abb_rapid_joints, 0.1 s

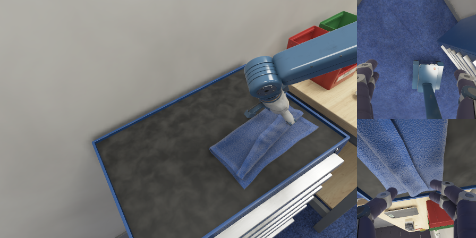R joints 160 73 100 -96 -90 66, 375 -595 1027, -32 -38 -87, 65 -76 9, 55, tips 0 -42 146, 12 31 147, -12 29 147. L joints 136 0 57 0 -78 90, 662 225 1215, 0 0 -100, 0 -100 0, 126, tips 0 75 145, 12 -74 147, -12 -74 147. Torso joints 819. Camera 485 -80 1584, 26 -60 -76, -96 -25 -13
T_ROB_R: MoveAbsJ [159.5,73.2,100.5,-95.7,-89.7,65.8], vmax, fine, tool0;
T_ROB_R: g_MoveTo 54.8;
T_ROB_R: Set_thumb [0.0,-41.8,145.7];
T_ROB_R: Set_index [11.5,30.7,146.8];
T_ROB_R: Set_middle [-11.5,29.5,146.7];
T_ROB_L: MoveAbsJ [136.2,0.0,57.1,0.0,-77.7,89.9], vmax, fine, tool0;
T_ROB_L: g_MoveTo 126.1;
T_ROB_L: Set_thumb [0.0,75.1,145.4];
T_ROB_L: Set_index [11.5,-74.1,146.5];
T_ROB_L: Set_middle [-11.5,-74.1,146.5];
Set_torso [818.6];

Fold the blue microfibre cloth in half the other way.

T_ROB_R: MoveAbsJ [162.3,74.1,98.9,-92.7,-88.9,60.4], vmax, fine, tool0;
T_ROB_R: g_MoveTo 40.3;
T_ROB_R: Set_thumb [0.0,-30.4,145.8];
T_ROB_R: Set_index [11.5,25.8,146.7];
T_ROB_R: Set_middle [-11.5,24.5,146.6];
T_ROB_L: MoveAbsJ [136.1,0.1,57.0,0.0,-77.7,89.9], vmax, fine, tool0;
